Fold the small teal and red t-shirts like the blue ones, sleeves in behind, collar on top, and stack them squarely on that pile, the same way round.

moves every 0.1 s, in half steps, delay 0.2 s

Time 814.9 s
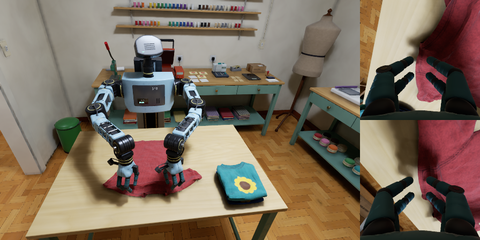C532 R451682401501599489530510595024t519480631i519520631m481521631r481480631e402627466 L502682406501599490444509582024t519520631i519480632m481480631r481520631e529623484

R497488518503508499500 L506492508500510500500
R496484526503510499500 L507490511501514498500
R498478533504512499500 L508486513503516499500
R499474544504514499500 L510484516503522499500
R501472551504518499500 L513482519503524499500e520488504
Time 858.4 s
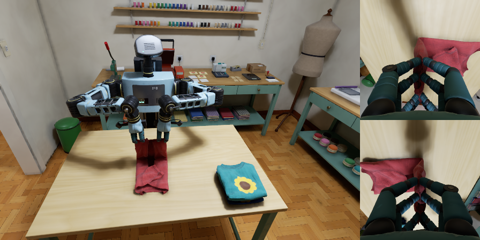C532 R456656450510599512486489598000t518490628i519506627m481508629r481492628e380619469 L485657454487599509513511401000t518511628i519495627m481492628r481507628e554610495

R509536413 L511536413498500499500
R508544414 L508546414
R509552417 L507552416
R508556421 L508556421
R509564425494502500500 L509564425494498498500
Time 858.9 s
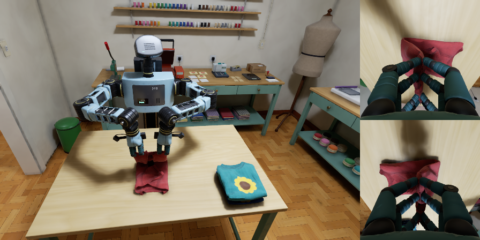C532 R458662431510599513486489598000t518490628i519506627m481508629r481492628e389620467 L487663435487599510513511401000t518511628i519495627m481492628r481507628e544612489

R508568429492502500500 L510570430492498498500
R507572437490500499500 L508572435490500497500
R505570443490500499500 L507572445490500497500
R504564455490500499500 L506564456490500497500
R503554465490500499500 L504554466490500497500
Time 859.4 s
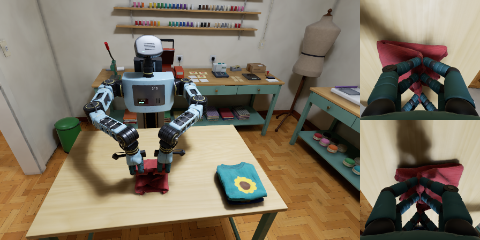C532 R460676416510599510487491599000t518490628i519506627m481508629r481492628e400624466 L488676419487599507513509401000t518511628i519495627m481492628r481507628e532619484

R501540477 L503540478
R502526486 L502526488494500498500
R500514494 L500514494
hold
hold
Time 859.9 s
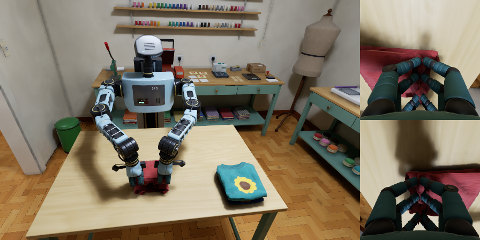C532 R460685409511599506486496599000t518490628i519506627m481508629r481492628e407628467 L489686413488599503513504401000t518511628i519495627m481492628r481507628e523625483

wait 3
L501498504
R501498504
L500496506
hold
R499498504
hold
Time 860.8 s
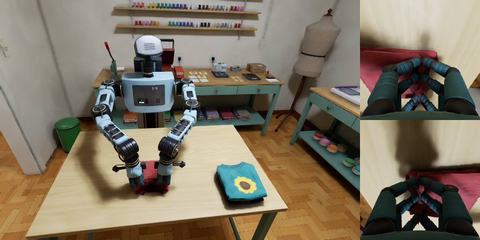C532 R460686409511599505487496599000t518490628i519506627m481508629r481492628e408629467 L489686412489599502513504401000t518511628i519495627m481492628r481507628e523625483

hold
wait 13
R499508504 L501508504
R499514504 L501516504
R499514504
hold
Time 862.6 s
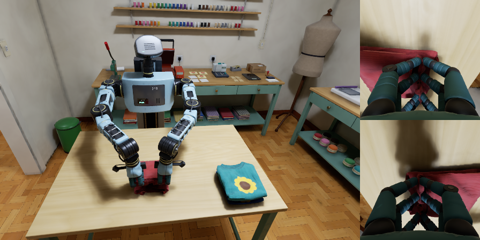C532 R460686409511599505487496599000t518490628i519506627m481508629r481492628e408629467 L489686413489599502513504401000t518511628i519495627m481492628r481507628e523625483

R499498504i500472480 L499498502
Rt500519490i500474483m500471480r500529481 Lt500479490i500526482m500529480r500471481
Rt500516492i500478487m500474484r500525485 Lt500482491i500523485m500526483r500475484
R499496502t500514494i500480489m500476487r500523487 L501496504t500483492i500522487m500524485r500476486
R499496502t500510496i500486493m500483491r500517492e506492502 L501496504t500488495i500515492m500518491r500483491
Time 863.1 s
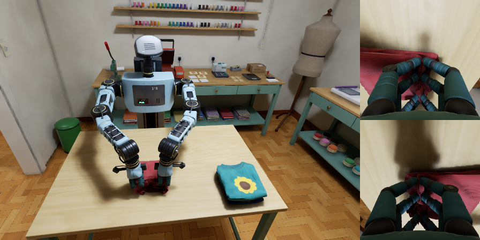C532 R460688409511599505487496599000t518490628i519506627m481508629r481492628e408630467 L489688412489599502513504401000t518511628i519495627m481492628r481507628e523626483

Rt500501500i500500501m500497499r500503499 L501494504t500498500i500501500m500503499r500498499
R499496504t500494502i500510503m500508502r500493502 Lt500505502i500490503m500493502r500508503
R499496504t500491502i500513503m500512502r500489502 Lt500508502i500486503m500489502r500512503
R499494504t500490502i500514502m500513502r500487502 L501496504t500509502i500484503m500487503r500514503
R499492504 L501494504t500507501i500489502m500491502
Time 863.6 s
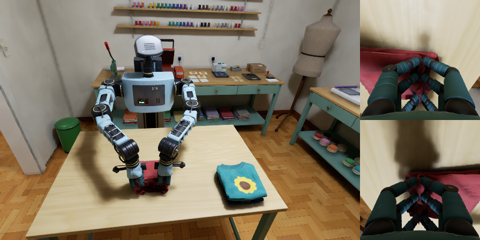C532 R460687409511599505487496599004t518488629i519508629m481509629r481491629e408629467 L489687412489599502513504401003t518512630i519493628m481491629r481509629e523626483

R499482502i500505501m500504501r500495501 L501482503t500503500i500495501m500495501r500505500
R499468502t500497500i500503500m500503500r500497500 L500468500t500503500i500497500m500496500r500503500
R499450502t500498500 L499448502
R498440506 L500438506e503468499
R498452506m500501500 L500450506e504472499
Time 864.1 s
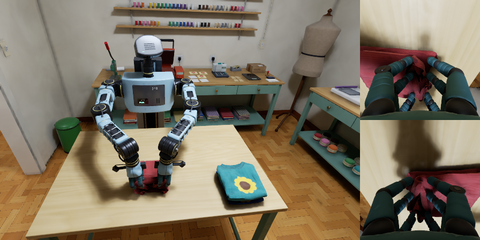C532 R460685408511599505487496599027t518478631i519522631m481521631r481478631e408627467 L489685412489599502513504401027t518521631i519478631m481479631r481522631e523625483

R498470506
R500490506500500500500
R499498504
hold
hold
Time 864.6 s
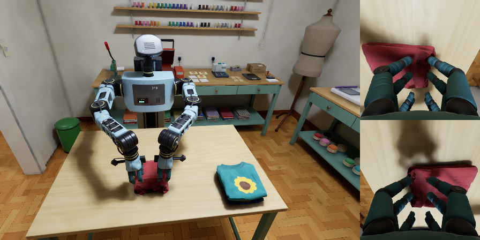C532 R460677409511599505487496599030t518477631i519523631m481523631r481477631e407623467 L489677412489599502513504401030t518523631i519477631m481477631r481523631e524620483

R497494510t500498500i500502500m500502500r500498500 L501494511t500502500i500498500m500498500r500502500
R497490518 L500490519497500501500
R494486532498500499500m500502500 L498484533r500502500
R494482546 L496480547
R492482560496500499500 L493482561498500499500
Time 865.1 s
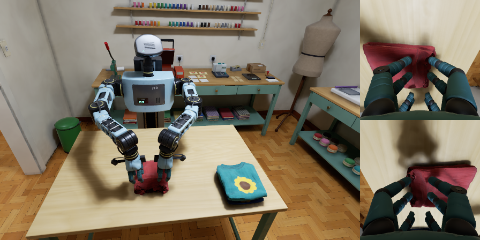C532 R460676410511599505487496599032t518476631i519524631m481524631r481476631e405623466 L489676413489599502513503401032t518524631i519476631m481476631r481524631e526620483

R491486568 L493486569498500499500e563486520
R489494574e438504504 L491494577498500499500e564488524
R490502579500500500500 L491500581e557490524
R490508585500500500500 L492508586500500500500e552496523
R491516589500500500500 L491514587
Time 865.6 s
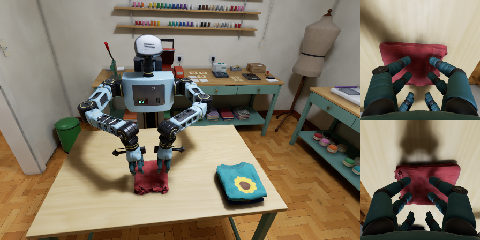C532 R459674421511599502487499599033t518475631i519525631m481525631r481475631e392624466 L488674425489599499513501401034t518525631i519475631m481475631r481525631e540617487

R490522591500500500500 L491522589500500500500
R489526587 L491526587
R492524571 L492526573
R494520553 L494520553
R497512530 L497512530
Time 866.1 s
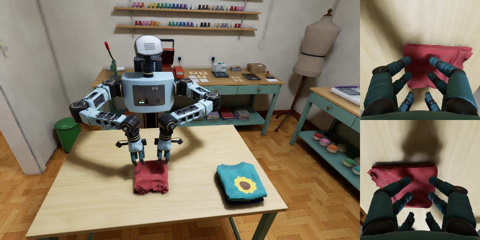C532 R457677439511599501487501599033t518475631i519525631m481525631r481475631e381626469 L486677442489599498513499401034t518525631i519475631m481475631r481525631e551617492

hold
R498500506500500500500
hold
hold
hold
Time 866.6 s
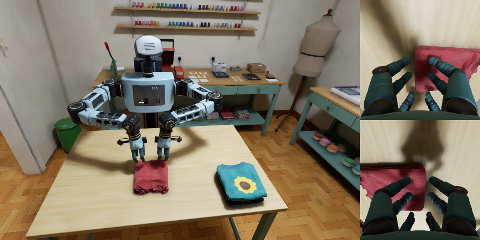C532 R456680445511599502487500599033t518475631i519525631m481525631r481475631e378628470 L485680449489599499513500401034t518525631i519475631m481475631r481525631e554618494

hold
hold
R500500500 L500500500
R501500498
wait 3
R501504503 L499502502
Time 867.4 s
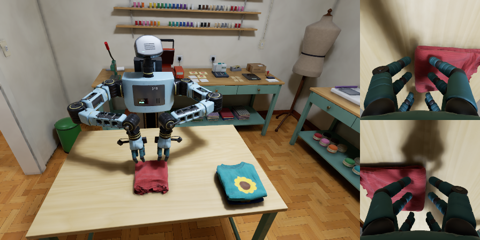C532 R456680445511599501487500599033t518475631i519525631m481525631r481475631e378628470 L485680449489599499513500401034t518525631i519475631m481475631r481525631e554618494

R501510504 L500508500
R501518504 L500520500
R499526504 L500528500
R499532504 L499532502e495508496
R499536502 L499534502
R499536502 L499536502
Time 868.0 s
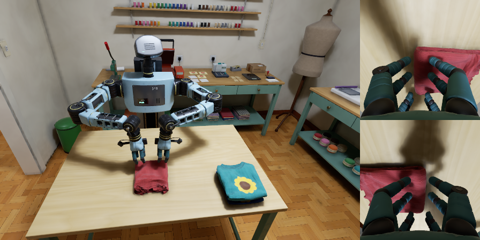C532 R456682445511599501487500599033t518475631i519525631m481525631r481475631e378629470 L485682448489599499513500401034t518525631i519475631m481475631r481525631e554620493

R499536502 L501536503
R499534504 L502534501
R499532502 L499532502
R501526504 L499526502
R499518502 L499518502
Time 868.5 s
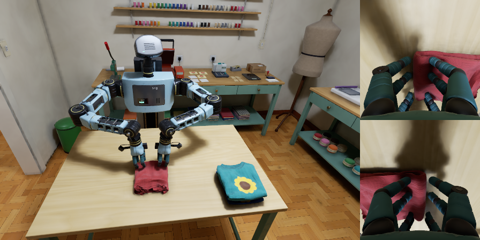C532 R456690445511599501487500599033t518475631i519525631m481525631r481475631e378632470 L486690448489599499513500401034t518525631i519475631m481475631r481525631e553622493

R499512502 L499514502
Rm500499500 Li500501500m500502500r500499500
Rt500508498i500488497m500488496r500512497 Lt500493498i500511497m500512497r500489497
Rt500515495i500476492m500476491r500524492 Lt500486496i500522492m500522492r500478492
R499510502t500521492i500468486m500468485r500532486 L499510502t500482494i500528488m500528488r500472488
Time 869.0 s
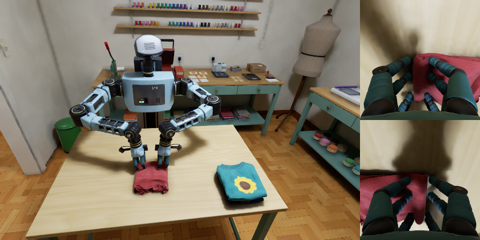C532 R456692445511599500487501599033t518475631i519525631m481525631r481475631e378633470 L486693448489599498513499401033t518524631i519475631m481475631r481524631e553624493

Rt500519494m500475488 Lt500484495i500523490m500523490r500477490
Rt500510498i500488495m500485494r500516493 Lt500491498i500511496m500513495r500486495
Rt500507500i500493498m500490497r500512496 Lt500494500i500506499m500509497r500490497
Rt500506500i500494499m500491498r500510497 Lt500495500i500505499m500508498r500491497
Rt500507498i500492497m500489496r500512495 Lt500494499i500507498m500510497r500489496
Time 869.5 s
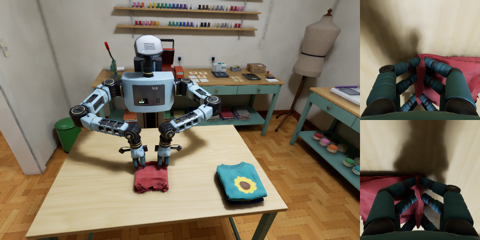C532 R456693445511599500487501599004t518487627i519507626m481510627r481489627e378634470 L485693448489599498513499401005t518513627i519492626m481490627r481511627e552624493

Ri500491497r500513495 Lt500493499i500509497m500511496r500488496
Rt501509497i500489495m500486494r500515494 Lt500491498i500512495m500514494r500484494
Rt501513495i500483492m500481491r500520490 Lt500486495i500518491m500520490r500478489
Rt500516493i500478488m500476487r500525486 Lt500483492i500522487m500525486r500474485
Rt500521489i500472481m500470480r500532479 Lt500481491i500526484m500529483r500471482
Rt500522489i500471481m500469479r500533478 Lt501479490i500528482m500530481r500469480
Lt501478489i500529480m500531479r500468478
Ri500471480 Lt500478488m500532478r500467477
Li500530480
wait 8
R500498500 L501500504500500500500
R501490498500500500500e503488497 L501490503
R502474494498500499500 L500476500497500501500
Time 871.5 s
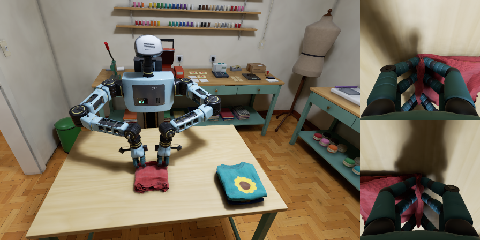C532 R456693445511599501487501599003t518487628i519507627m481509628r481489629e378634470 L485693448489599498513499401003t518512628i519492628m481491628r481510629e552624493

R500460492496500499500m500469479r500533478 L502460494496500501500
R500448492494500498500 L500448492494500500500
R500444492494500498500 L500444492494500498500
R501444490494500500500 L500446492494500498500
R501448490494500500500 L500448492494500500500e501470503
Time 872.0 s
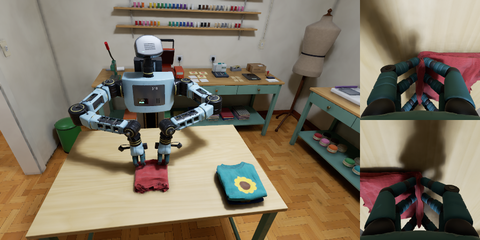C532 R457688444512599499487503599003t518488628i519508627m481509628r481489629e378630470 L486688447489599496513497401003t518512628i519492628m481491628r481510629e553622493

R500456492t500522488 L502456492e501474503
R502466494496500499500 L502466494496500499500e501482503
R501480498 L501480498
L500490500
hold
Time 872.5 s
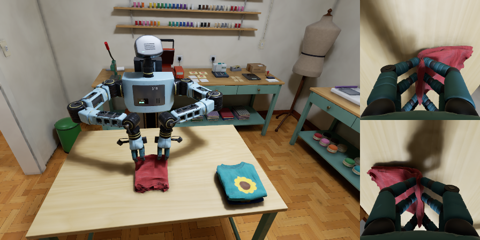C532 R457677441512599495487506599003t518488628i519508627m481508628r481489629e378626469 L486677445489599492513494401003t518512628i519492627m481491628r481510629e554616494

hold
hold
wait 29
R500492500 L500494500
R499484496498500499500 L501486496497500501500
R501470490 L501472490
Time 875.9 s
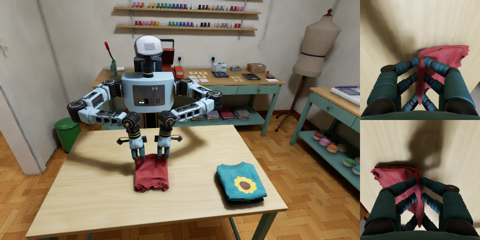C532 R457676441512599495487507599003t518488628i519507627m481508628r481489629e378626469 L486676445490599492513493401003t518512628i519492627m481491628r481510629e554616494

R502458486496498499500 L502458486496500501500
R504440480494498500500 L504440480494502498500
R503428478492500500500 L505426478492502498500
R504416480490500499500e511458497 L505416478490500497500
R503412484490500499500r500534477 L503412482490500499500
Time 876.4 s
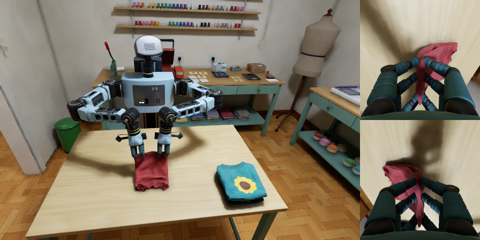C532 R457669438512599492487509599003t518488628i519507627m481508628r481489629e379623469 L486669442490599489513491401003t518512629i519492627m481491628r481510629e553614494

R503408490490500499500 L503408490490500499500
R503408497490500499500 L503408497490502499500
R507404504490502499500 L506404502490504499500e500458513
R510402509490506499500 L511402506490506499500
R514408515490508499500 L515408507490506499500
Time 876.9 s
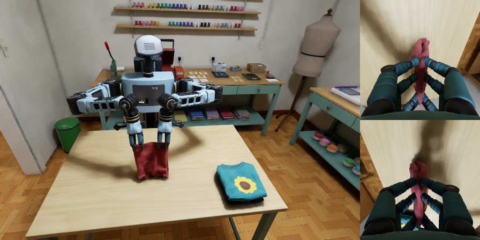C532 R458650435513598485487516598003t518488628i519507627m481508628r481489629e381615469 L487650438491598483512484402003t518512629i519493627m481491628r481510629e552607494

R519420519490510499500 L520420510490508499500
R524438524492510500500 L523438514492510500500
R526452529492510500500e524466503 L528450517492512500500
R530462537494510500500 L533462523494512498500
R534468544494512500500 L537468530494512498500
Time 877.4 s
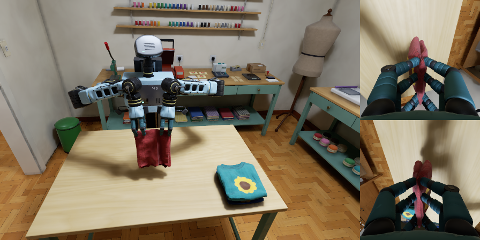C532 R462633438513597478493523597003t518488628i519507627m481508628r481488629e385606469 L491633440490597476507477403003t518512629i519493627m481491628r481510629e554600498

R541474551496512499500 L540474538494512498500
R542480553496514499500 L542478540496514501500
R541486551496512499500 L540486538496512499500e539504537
R534490544498510499500 L535490534498512499500e532504533
R525494533498508499500 L525494527e523502526
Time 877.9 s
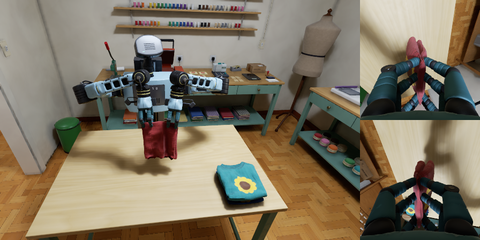C532 R470627447511596473502527596003t518488629i519507627m481508628r481488629e392601470 L499627446488596473498473404003t518512629i519493627m481491628r481510629e561599504

R516496524 L515496519500506500500
hold
hold
hold
hold
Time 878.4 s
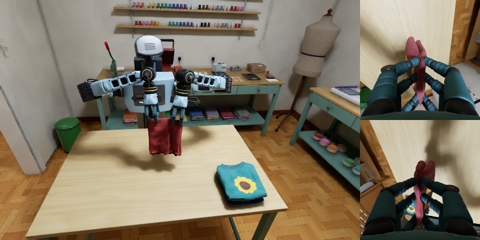C532 R475626452509595472506528596003t518488629i519507627m481508628r481488630e397598470 L504626450487595473494472404003t519512629i519493627m481491628r481510629e567600510

hold
hold
R497500503
L497498503
hold
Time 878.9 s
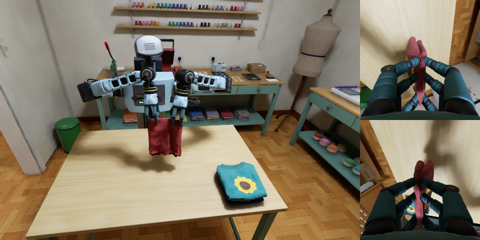C532 R475626452510595472506528596003t518488629i519507627m481508628r481488630e397598470 L504626450487595473494472404003t519512629i519493627m481491628r481510629e567600510

R497498503
hold
hold
hold
hold
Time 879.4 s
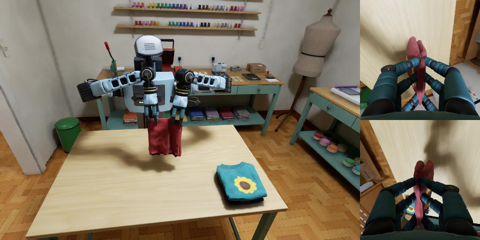C532 R474626452510595472506528596003t518488629i519507627m481508628r481488630e397598470 L504626450487595473494472404003t519512629i519493627m481491628r481510629e567600510

hold
hold
B501502501
B504510506
B509523514
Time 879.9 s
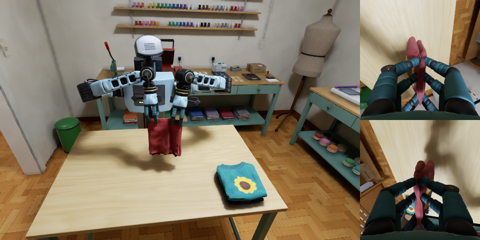C532 R474626452510595472506528596003t518488629i519507627m481508628r481488630e397598470 L504626450487595473494472404003t519512629i519493627m481491628r481510629e567600510

B515536522
B519547528
B521555533
B522559535
B522558535
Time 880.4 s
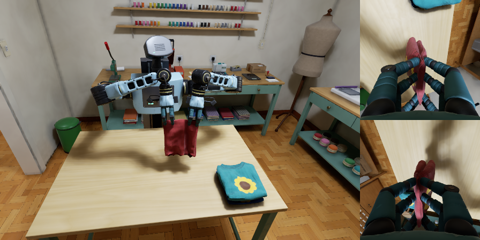C532 R499626450512595473500528596003t518488629i519507627m481508628r481488630e416598463 L528627449489596473500473404003t519512629i519493627m481491628r481510629e583600513

B521554532
B518546528
B514535521
L491498501 B509522513
B504509505
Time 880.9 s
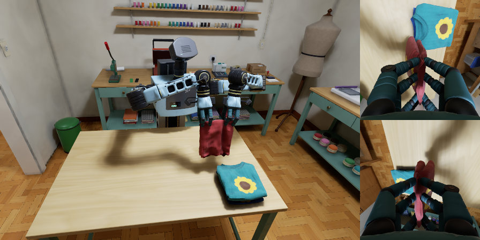C532 R541626450514595474489528595003t518488629i519507627m481508628r481488629e458598454 L570627453491595471511472405003t518512629i519493627m481491628r481511629e618600522

hold
hold
hold
hold
hold
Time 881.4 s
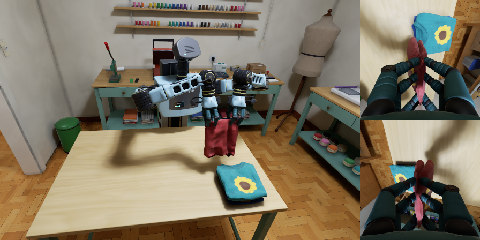C532 R544626450515595474488528595003t518488629i519507627m481508628r481488629e465598452 L573626454493595471512472405003t518512629i519493627m481491628r481511629e624600524

hold
hold
hold
hold
hold
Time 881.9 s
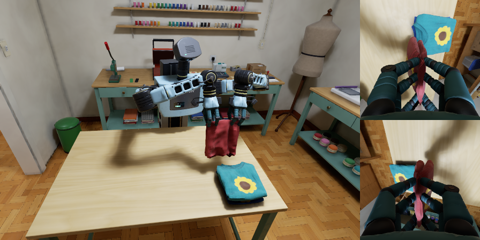C532 R546626450515595474488528595003t518488629i519507627m481508628r481488629e466598452 L575626454492595471513472405003t518512629i519493627m481491628r481511629e625600525

hold
hold
hold
hold
hold
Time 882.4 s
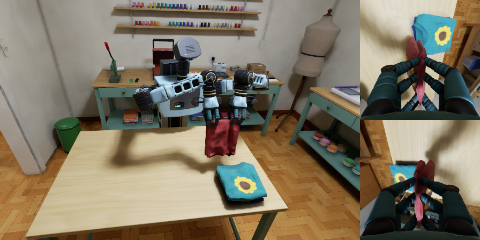C532 R546626450515595474488528595003t518488629i519507627m481508628r481488629e466598452 L575627454492595471513472405003t518512629i519493627m481491628r481511629e625600525

R501500503 L501498503
R508500502502500501500 L507498504
R515500505 L515498505502500501500
R523500507504500501500 L525498508504500499500
R533500508504500499500 L533500508506500500500
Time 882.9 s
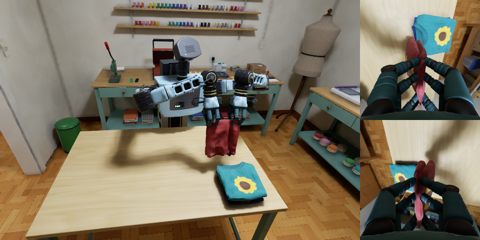C532 R546626450515596475488527595003t518488629i519507627m481508628r481488629e467598452 L575626454492595471513472405003t518512629i519493627m481491628r481511629e625600525

R541500509506500500500 L541500509
R545500510506500500500 L545500510506500500500
R545502510506498500500 L545502510506500500500
R541504509 L543504509
R536506507504500499500 L537506508504500499500
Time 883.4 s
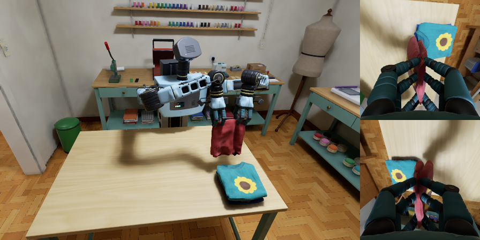C532 R554627451514597479488523597003t518488629i519507627m481508628r481488629e474598454 L583627455492597475512476404003t518512629i519493627m481491628r481510629e627602528

R528506505 L530506505
R523510501 L523510501
R518522489 L518520489
R516534476 L516534476
R514542462 L514542462e497510484
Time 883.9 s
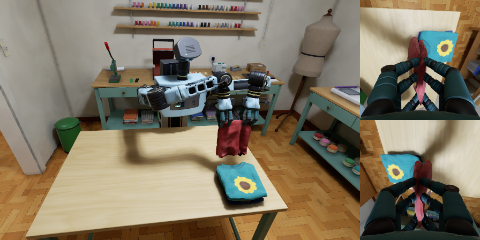C532 R562628452514597481488521597003t518488629i519507627m481508628r481488629e481599456 L591628456492597478512479403003t518512629i519493627m481491628r481510629e629604530

R510544455498498499500 L511544453e493510477
R506542447496498499500 L509542446496500499500e490510472
R505538443492500498500 L505538443492500500500e489512469
R505536437491500495500 L505536439490500499500e489514469
R506538435489500496500 L506536435488500498500e487512469
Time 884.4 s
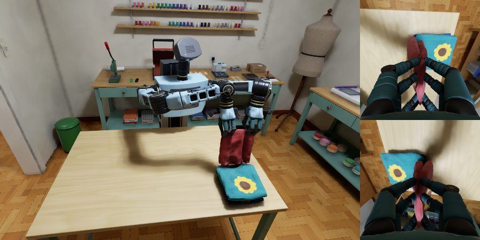C532 R565637443514597480487521597003t518488629i519507627m481508628r481488629e483603456 L594637447492597478512479403003t518512629i519493627m481491628r481510629e628606527

R506538433490498497500 L506538433490500499500
R506540433490500497500 L508540433490498499500
R505538437491500495500 L507538437490500499500
R505536443491500495500 L505536443490500497500
R502530453493498496500 L504530453490500497500
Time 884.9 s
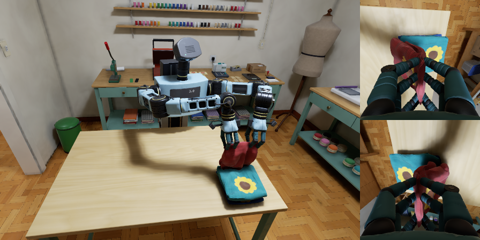C532 R567646429516595474487528595003t518488629i519507627m481508628r481488629e483607455 L596646433492596472513473405003t518512629i519493627m481491628r481511629e625609520

R502524461492498498500e508508500 L502524461
R500516473 L500516473
R501510484 L500510481496500499500
R499504491
hold
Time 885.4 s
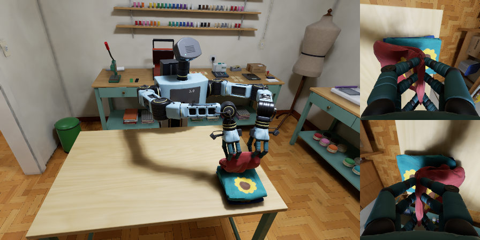C532 R568651420517594470487532594003t518488629i519507627m481508628r481488630e484610455 L597651424493594468512469406003t518512629i519493627m481491628r481511629e622611515

hold
L497498501
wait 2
R497502497499500497500 L499502496497500501500
R499506489 L499506489
R501514477497500497500 L501512477496500499500
R502520467 L502520467496500499500
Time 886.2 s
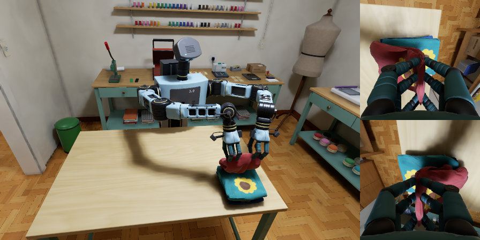C532 R568652418518594470488533594003t518488629i519507627m481508628r481488630e484611455 L597652422493594466512467406003t518512629i519493627m481491628r481511629e621612514

R502524459495500496500 L504524459494500498500
R502528454495498496500 L504528455
R502530454493498496500 L503530457494500498500t500477487
R503530457 L503530457492500498500
R504532461493498496500 L504530461492500498500
